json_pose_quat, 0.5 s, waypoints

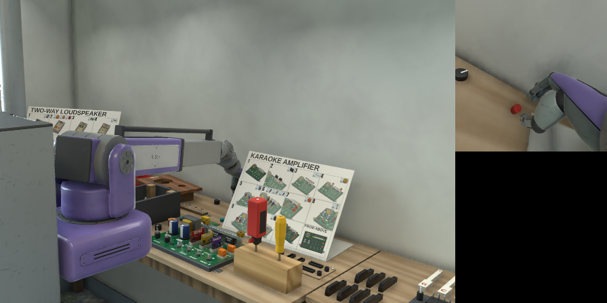R 868 264 67, 0 0 -100, 99 -17 0, 32, tips 15 24 122, 24 71 123, 6 71 123, -9 32 78, -18 32 70. Base. Camera -558 -982 646, 72 67 -21, 69 -73 3
{"arm": {"position": [0.868, 0.264, 0.067], "rotation": [0.000, -0.764, -0.645, 0.002], "gripper": 0.032, "thumb": [0.015, 0.024, 0.122], "index": [0.024, 0.071, 0.123], "middle": [0.006, 0.071, 0.123], "ring": [-0.009, 0.032, 0.078], "little": [-0.018, 0.032, 0.070]}, "base": [0.000, 0.000, 0.000]}

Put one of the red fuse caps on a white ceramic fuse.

{"arm": {"position": [0.872, 0.271, 0.023], "gripper": 0.031, "thumb": [0.015, 0.025, 0.122], "index": [0.024, 0.072, 0.123], "middle": [0.006, 0.071, 0.122], "ring": [-0.009, 0.031, 0.078], "little": [-0.018, 0.032, 0.071]}}
